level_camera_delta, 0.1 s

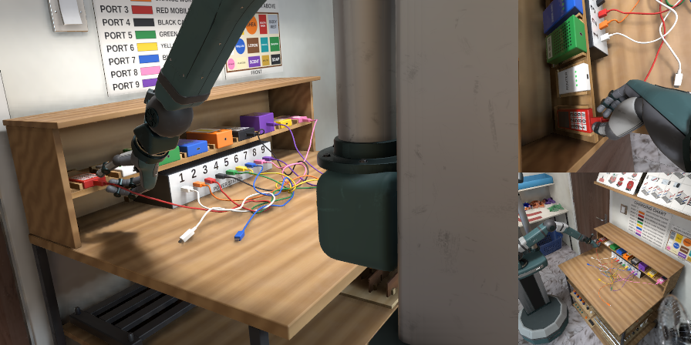R -313 212 865, -95 21 25, 31 83 47, 20, tips 15 29 124, 24 64 125, 6 65 125. Base. Camera 1117, -2 25 97, 100 8 0

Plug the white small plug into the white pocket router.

R519494494500501500501t500500500i500500500m500500500 B500500500
